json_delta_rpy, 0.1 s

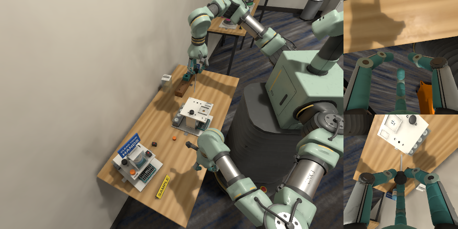R 470 -146 357, 0 0 -100, 95 -30 0, 20, tips 0 -18 146, 15 8 146, -17 10 146. L 419 274 140, 0 0 -100, 0 -100 0, 34, tips 0 25 147, 22 -12 147, -22 -13 147. Base. Camera 494 548 884, 11 -60 -79, -99 -9 -7

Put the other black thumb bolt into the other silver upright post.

{"right": {"position": {"x": -3.0, "y": 7.6, "z": -10.2}, "rotation": {"roll": -0.1, "pitch": -0.1, "yaw": 3.9}, "grip": 0.04}}
